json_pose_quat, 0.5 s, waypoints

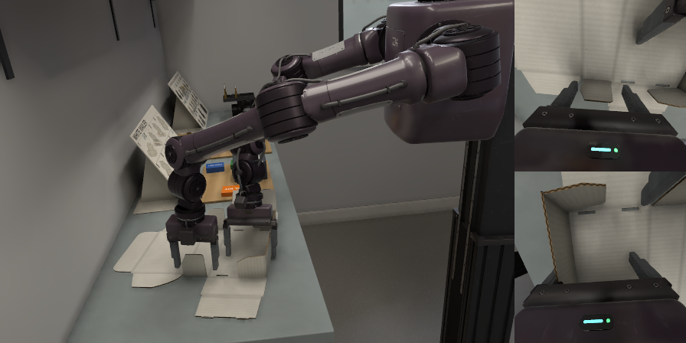R 480 25 876, 4 28 -96, 100 -7 2, 107. L 604 107 902, 4 0 -100, -100 9 -4, 83. Base. Camera 357 945 1476, 9 -92 -38, -99 -6 -8
{"right": {"position": [0.480, 0.025, 0.876], "rotation": [0.089, -0.723, -0.676, -0.110], "gripper": 0.107}, "left": {"position": [0.604, 0.107, 0.902], "rotation": [0.015, -0.676, 0.737, -0.014], "gripper": 0.083}, "base": [0.000, 0.000, 0.000]}

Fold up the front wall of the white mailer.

{"right": {"position": [0.479, 0.023, 0.864], "rotation": [0.105, -0.723, -0.676, -0.092], "gripper": 0.108}, "left": {"position": [0.590, 0.108, 0.908], "rotation": [-0.005, -0.676, 0.737, 0.006]}}
